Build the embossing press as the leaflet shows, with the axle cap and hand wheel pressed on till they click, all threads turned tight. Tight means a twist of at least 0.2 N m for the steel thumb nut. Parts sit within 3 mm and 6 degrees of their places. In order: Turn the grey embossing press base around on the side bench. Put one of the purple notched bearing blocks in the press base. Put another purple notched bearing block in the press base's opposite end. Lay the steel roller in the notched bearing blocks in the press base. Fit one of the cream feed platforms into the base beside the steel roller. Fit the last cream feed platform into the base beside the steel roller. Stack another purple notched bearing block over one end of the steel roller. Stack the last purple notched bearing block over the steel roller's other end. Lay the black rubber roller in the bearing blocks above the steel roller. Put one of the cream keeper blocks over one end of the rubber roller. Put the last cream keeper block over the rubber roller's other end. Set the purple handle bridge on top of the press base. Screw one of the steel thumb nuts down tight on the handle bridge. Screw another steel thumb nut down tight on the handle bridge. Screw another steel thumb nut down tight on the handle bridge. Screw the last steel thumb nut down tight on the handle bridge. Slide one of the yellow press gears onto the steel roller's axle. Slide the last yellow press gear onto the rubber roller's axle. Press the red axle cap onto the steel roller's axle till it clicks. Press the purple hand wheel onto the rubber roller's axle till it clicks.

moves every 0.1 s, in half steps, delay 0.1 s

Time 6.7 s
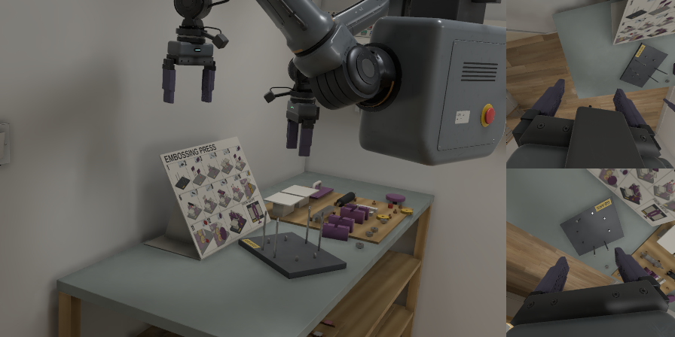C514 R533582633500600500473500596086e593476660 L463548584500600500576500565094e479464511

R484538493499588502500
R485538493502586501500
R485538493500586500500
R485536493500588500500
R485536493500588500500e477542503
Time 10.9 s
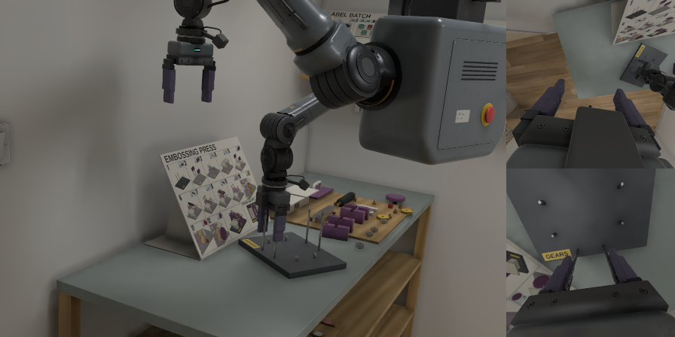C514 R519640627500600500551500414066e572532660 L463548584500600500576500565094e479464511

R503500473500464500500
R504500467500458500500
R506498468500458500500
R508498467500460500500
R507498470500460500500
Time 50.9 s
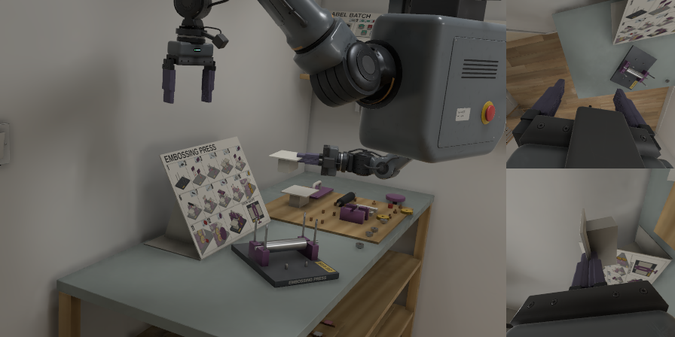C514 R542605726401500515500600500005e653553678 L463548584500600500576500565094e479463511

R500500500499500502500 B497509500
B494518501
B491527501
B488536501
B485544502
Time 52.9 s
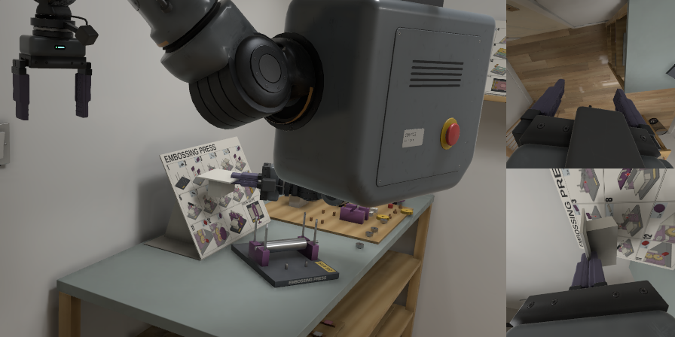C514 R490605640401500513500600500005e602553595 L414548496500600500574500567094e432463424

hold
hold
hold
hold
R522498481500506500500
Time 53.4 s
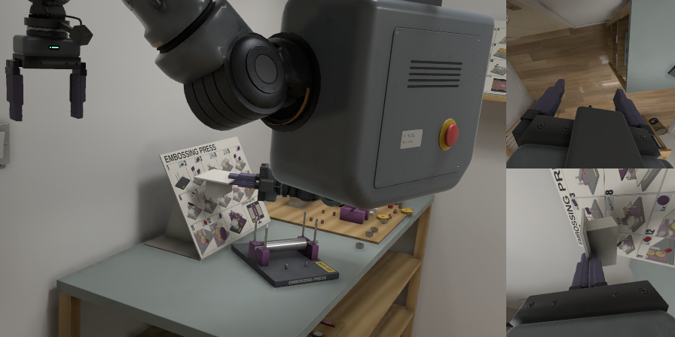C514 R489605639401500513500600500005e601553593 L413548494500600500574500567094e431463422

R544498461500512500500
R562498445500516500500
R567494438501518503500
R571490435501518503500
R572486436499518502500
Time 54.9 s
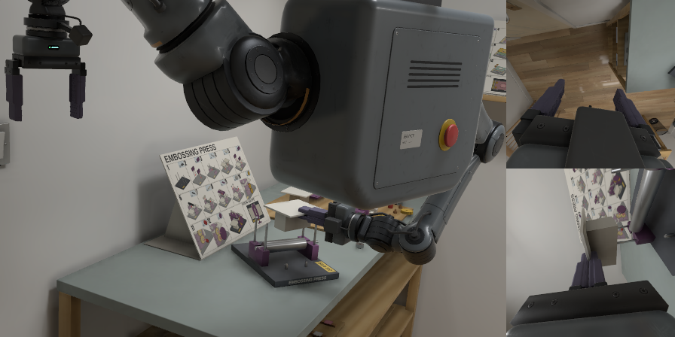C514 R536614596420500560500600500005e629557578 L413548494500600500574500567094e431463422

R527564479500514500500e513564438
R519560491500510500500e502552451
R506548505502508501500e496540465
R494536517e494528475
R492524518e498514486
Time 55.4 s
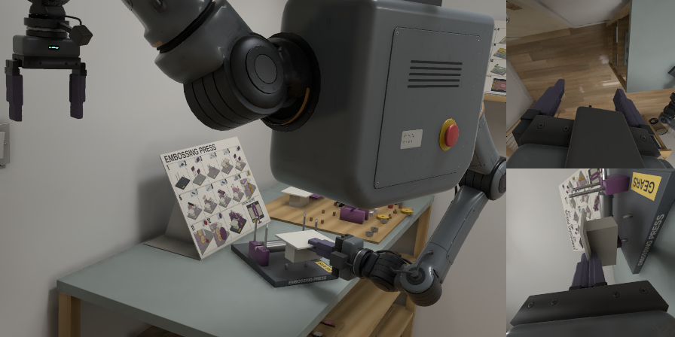C514 R543631592428500570500600500005e630574563 L413548494500600500574500567094e431463422

R495510511
R499502502
hold
hold
R499498502500500500500
R496500505500502500500
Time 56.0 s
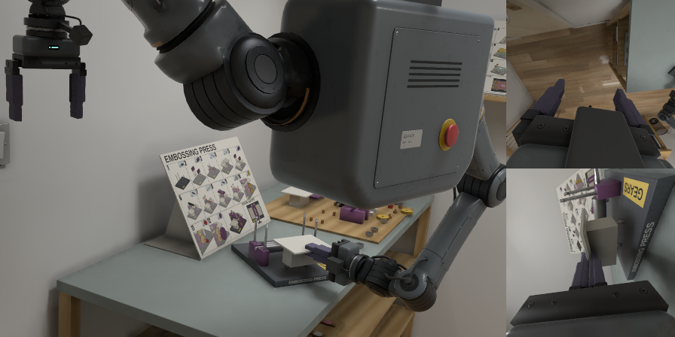C514 R542634594429500570500600500005e630576561 L413548494500600500574500567094e431463422

R494500508e502506490
R494500508502504501500e504506486
R497500507e502506490
R494498508500504500500e501506492
R494498508500504500500e502506490
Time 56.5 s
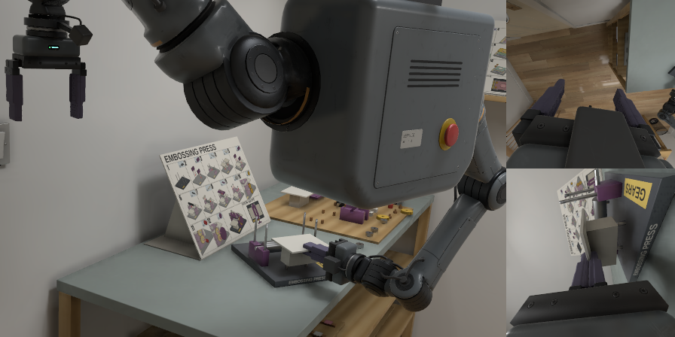C514 R541635596430500572500600500005e630577559 L413548494500600500574500567094e431463422

R495500506502504501500e500508489
R494500508502504501500e500508489
R496500509e500506489
R497502507500502500500e500506489
R498506504e501508487
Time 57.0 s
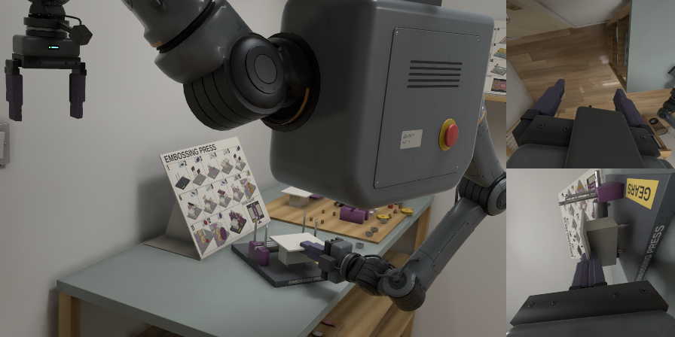C514 R539635598433499574500600501005e630579557 L413548494500600500574500567094e431463422

R500510500e501510487
R501510498e499510487
R500508500e500508485
R500510500e500508485
R500512500e499510487
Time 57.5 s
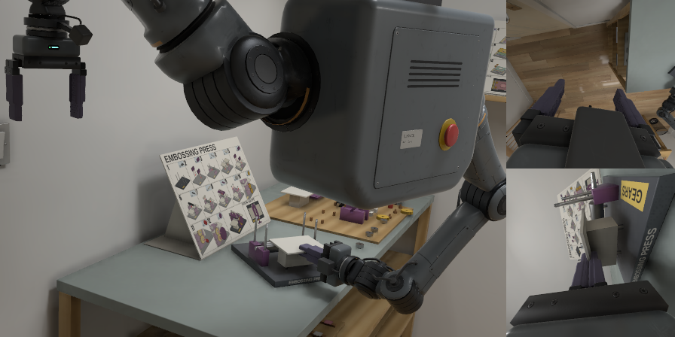C514 R539637599433499575500600501005e631581553 L413548494500600500574500567094e431463422

R500510500e499510487
R500510500e500508485
R500510500e498510484
R500508500
hold
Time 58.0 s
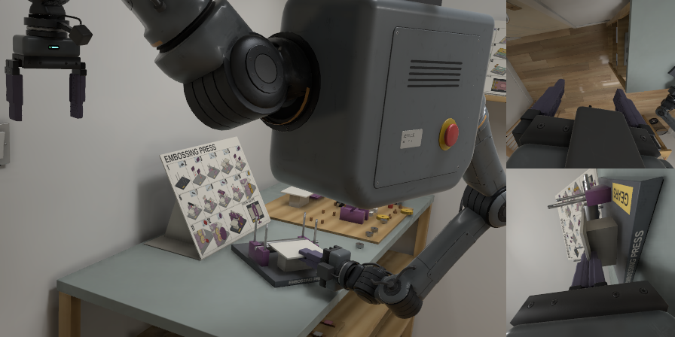C514 R539640599433499575500600501005e631583549 L413548494500600500574500567094e431463422

R500502500500500500519
hold
hold
hold
hold
hold
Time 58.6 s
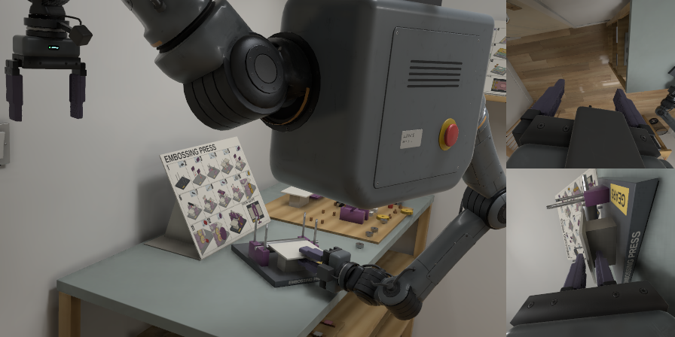C514 R539641599433499575500600501024e630584549 L413548494500600500574500567094e431463422

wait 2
R509498480
R520492461e521496477
R521468459e536482479
R515438472e543466491
R507416490e544456504
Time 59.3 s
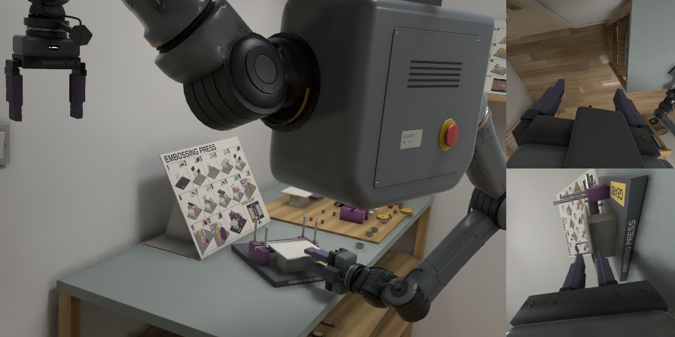C514 R542638592433500575500600500024e635582545 L413548494500600500574500567094e431463422

R503408497
R500404500
R499408502
R499426502
R500446500
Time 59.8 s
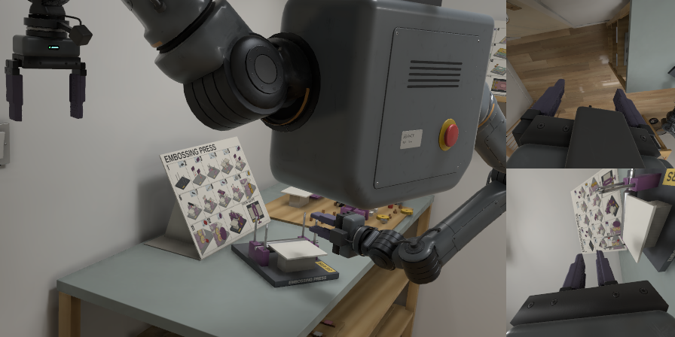C514 R543613591433500575500600500024e645568551 L413548494500600500574500567094e431463422

R500472500
hold
R500498500
hold
R500500500 B501499501
B503493507
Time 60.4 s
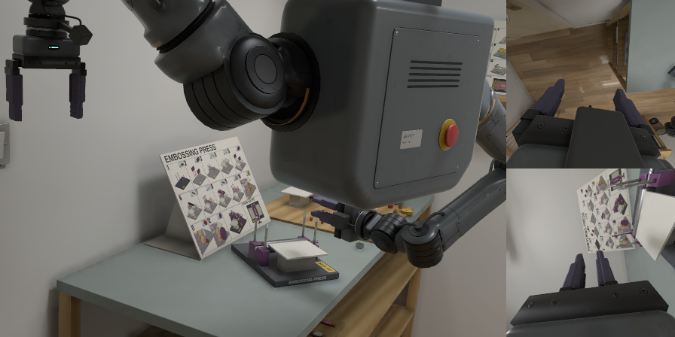C514 R543605591433499574500600501024e646563554 L413548494500600500574500567094e431463422

B509482518
B515470530
B521460541
B526452549
B528448554
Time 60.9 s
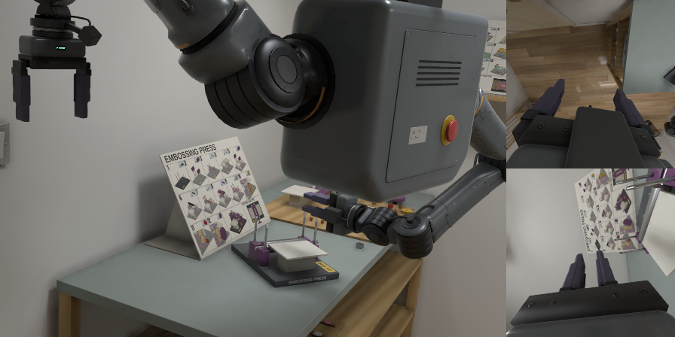C514 R538606600429499570500600501024e643564575 L415548495500600500569500572094e440463425

B529447555
B528450552
B524455547
B520463539
B514473528
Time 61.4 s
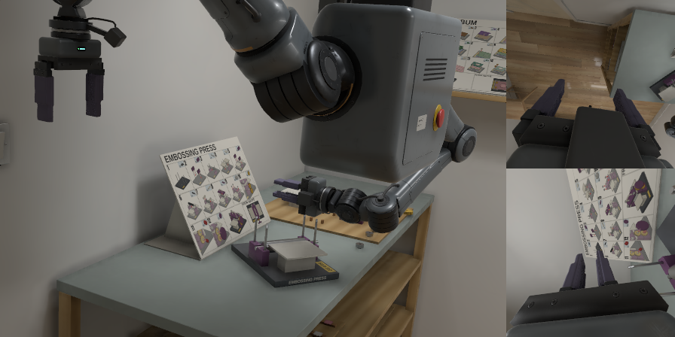C514 R519605630415499553499600501024e629564623 L421548500500600500552500585094e459463435

B508486515
hold
hold
hold
hold
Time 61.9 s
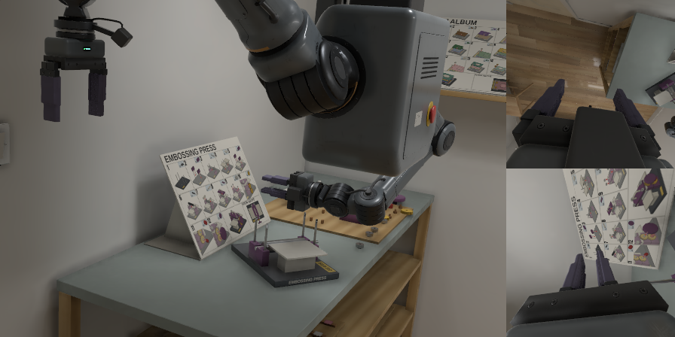C514 R512606635412499548499600501024e623564635 L423548501500600500547500588094e464463439

hold
hold
R513500530498510499500e512498492
R526500564498522499500e524498480
R538502596496532498500e533500471
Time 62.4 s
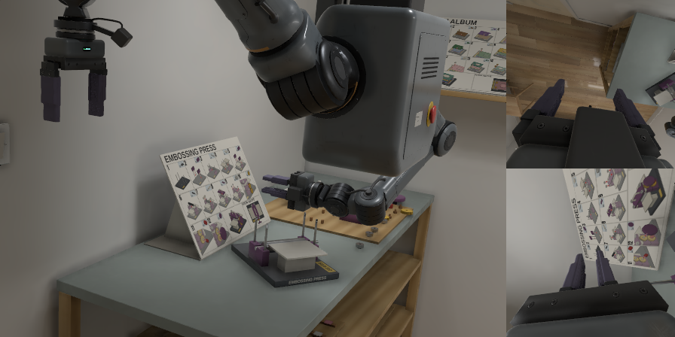C514 R514605638414499551499600500024e624563634 L423548501500600500547500588094e464463439

R548504618495540498517e531502470
R556510624495544496500e527510464
R561516624495544496500e516518463
R565526619495544498500
R568532618496544498500e498538464
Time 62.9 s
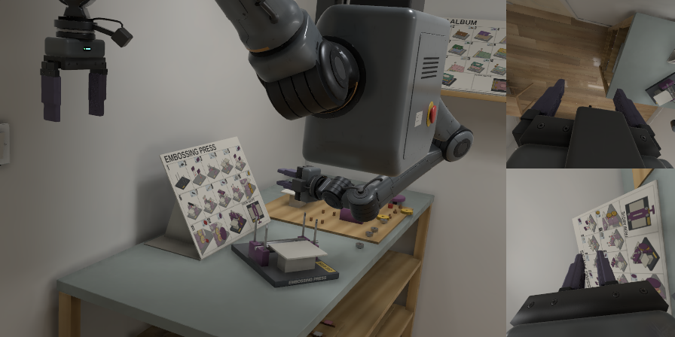C514 R527607668437504578501600496032e631565626 L423548501500600500547500588094e464463439

R569536616496546498500e490546463
R566540613495546498500
R556540615495546498500
R547546615495546496500
R536554615496544498500
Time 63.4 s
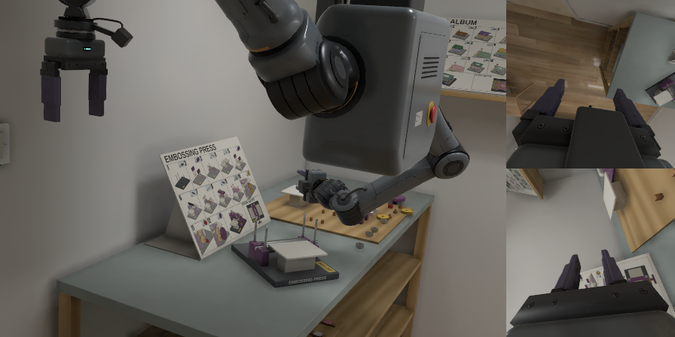C514 R546617701474507596500600492041e626576620 L423548501500600500547500588094e464463439

R529558612496544498500
R521556599496538498500
R514556581496530498500
R509554552496518498500
R501548527498508499500
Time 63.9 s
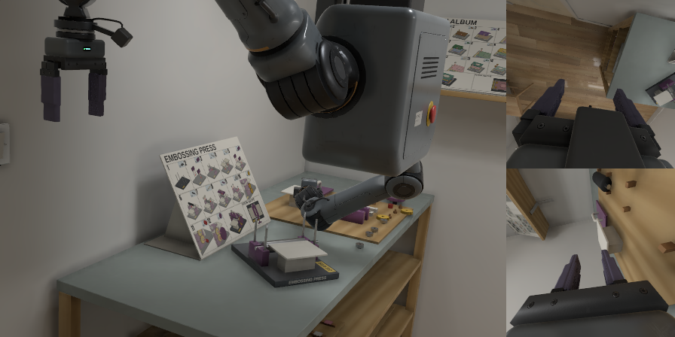C514 R555632729511510599499600490041e599591620 L423548501500600500547500588094e464463439

R498530510
hold
hold
hold
R504502521
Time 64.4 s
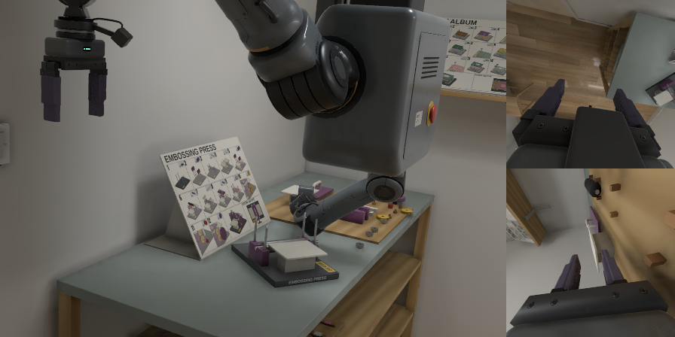C514 R555639732515510598498599490041e591593621 L423548501500600500547500588094e464463439

R508504541500502500500
R507502549
R505504548
R507504547
R507502547500502500500
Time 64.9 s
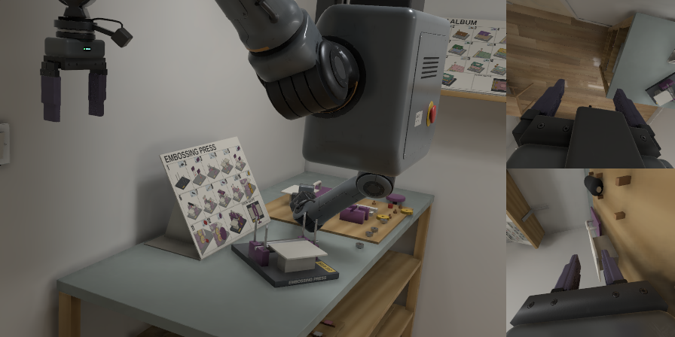C514 R556640742516510598498599490041e585592625 L423548501500600500547500588094e464463439

R507504543
R504506539
R504504530
R502502521
R502502510
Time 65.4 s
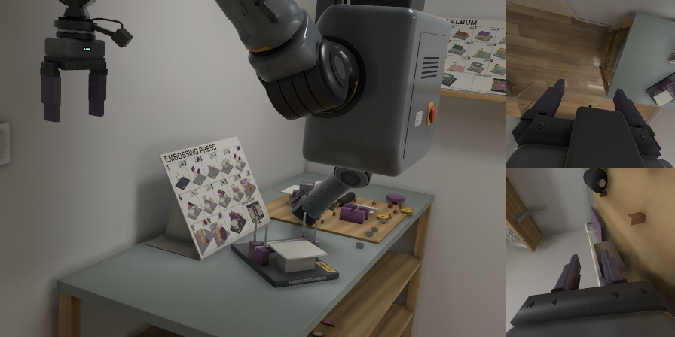C514 R558641753516510598498600490041e571588632 L423548501500600500547500588094e464463439

hold
R500500500
R500500500500500500460
hold
hold
hold
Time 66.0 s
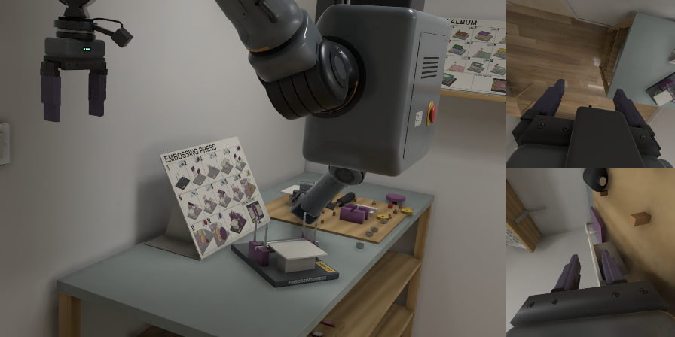C514 R559641754516510598498599490041e569587633 L423548501500600500547500588094e464463439

hold
hold
R498496499
R500476496507500499500
R501450494516500498500
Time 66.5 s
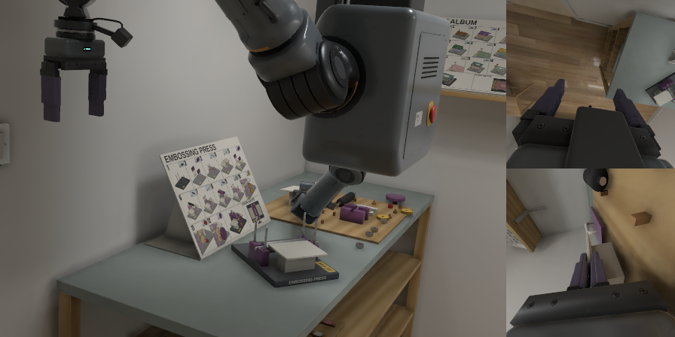C514 R558641754516510598498599490009e570587632 L423548501500600500547500588094e464463439

R500432496514500498500
R499422497510500498500
R501422498
R500434500e559484511
R500460500
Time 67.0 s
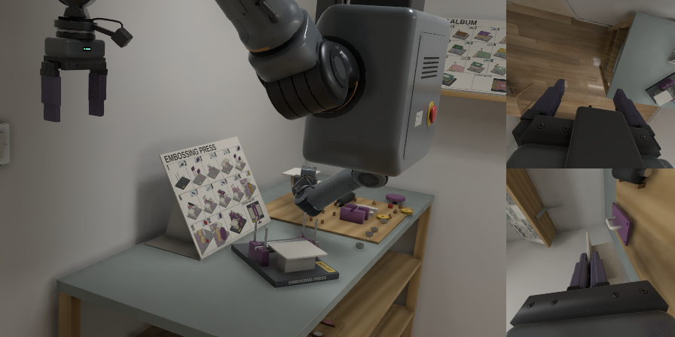C514 R558623753517501599500600499009e586587632 L423548501500600500547500588094e464463439

hold
R500500500502500501500
hold
hold
hold
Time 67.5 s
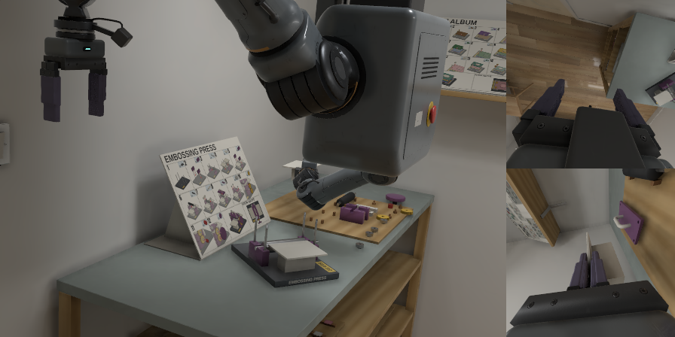C514 R558618753516500599500600500009e590585633 L423548501500600500547500588094e464463439

B499495500
B497485500
B495473499
B492463499
B491454500
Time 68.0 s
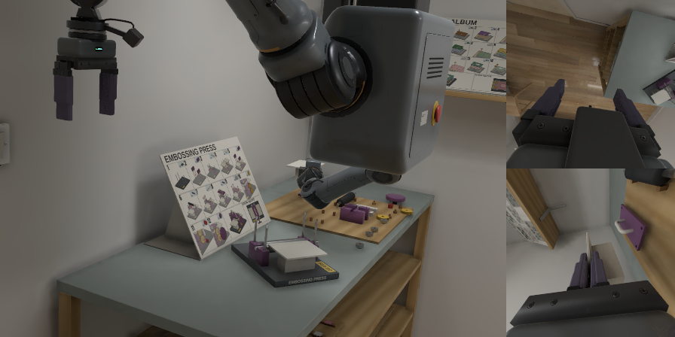C514 R564618759517500599500600500009e594585637 L428548507500600500547500588094e468463444

B490447500
B489442499
R501496503 B488439499
B487437500
B487437500
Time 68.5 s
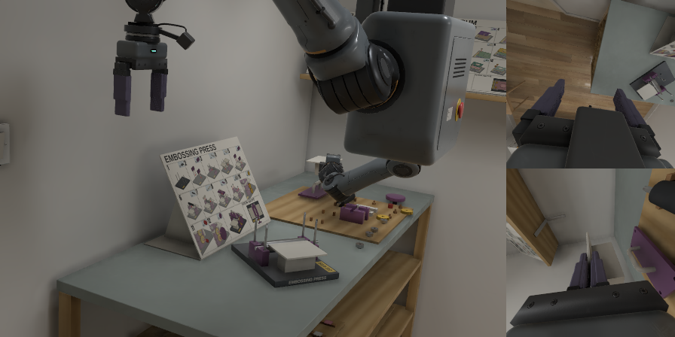C514 R584618784517500599500600500009e613585661 L448548532500600500547500588094e486463467

B488439499
B489443499
B490449500
B492456500
B493465499
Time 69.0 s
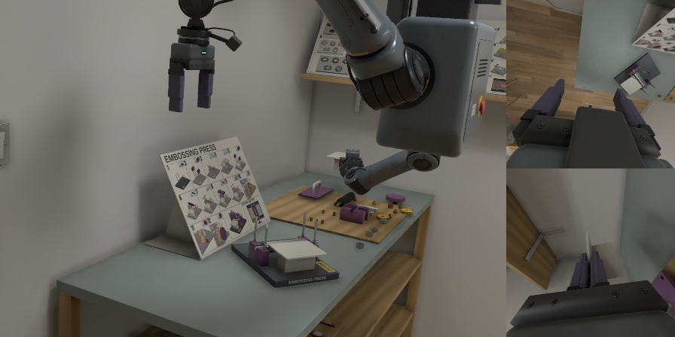C514 R605618809517500599500600500009e634585686 L469548557500600500548500588094e508463493

B495475499
B497486500
hold
hold
hold
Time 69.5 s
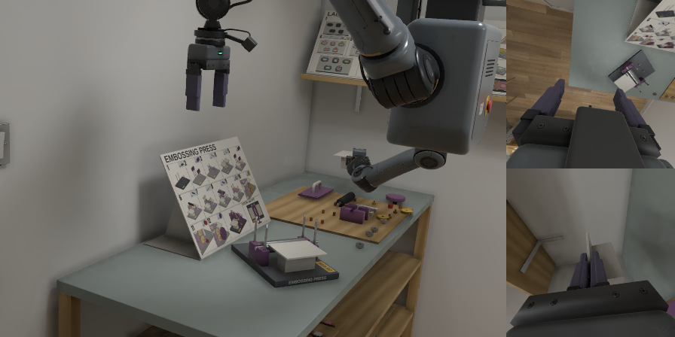C514 R612618817517500599500600500009e642585696 L475548565500600500548500588094e515463503

hold
hold
hold
hold
R483502475500488500500
R462504448500474500500
